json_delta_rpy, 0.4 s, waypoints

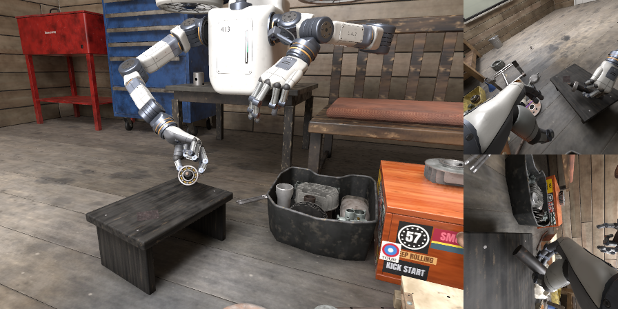R 438 14 210, 53 32 -78, -47 88 5, 20, tips 15 29 124, 24 64 125, 6 65 125, -10 43 56, -22 42 51. L 424 220 391, -9 -23 -97, -95 31 1, 65, tips 15 -7 124, 24 -86 125, 6 -86 125, -10 -40 66, -21 -39 60. Camera 1115 432 497, -88 -38 -28, -40 92 0

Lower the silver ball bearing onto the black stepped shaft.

{"right": {"position": {"x": 2.7, "y": 0.2, "z": -21.3}, "rotation": {"roll": -7.6, "pitch": 13.1, "yaw": -4.6}, "grip": 0.05, "thumb": {"thumb_x": 0.2, "thumb_y": 24.3, "thumb_z": -8.3}, "index": {"index_x": -1.6, "index_y": -11.8, "index_z": -3.8}, "middle": {"middle_x": -1.0, "middle_y": -13.0, "middle_z": -6.0}, "ring": {"ring_x": -0.1, "ring_y": 0.2, "ring_z": -0.2}, "little": {"little_x": 0.4, "little_y": 0.0, "little_z": 0.0}}, "left": {"position": {"x": -0.1, "y": -0.1, "z": 0.2}, "grip": 0.68, "thumb": {"thumb_x": 0.1, "thumb_y": -0.1, "thumb_z": 0.0}, "index": {"index_x": 0.0, "index_y": -0.1, "index_z": 0.0}, "middle": {"middle_x": 0.0, "middle_y": -0.5, "middle_z": 0.0}, "ring": {"ring_x": 0.0, "ring_y": 0.0, "ring_z": -0.1}, "little": {"little_x": 0.3, "little_y": 0.1, "little_z": 0.1}}}
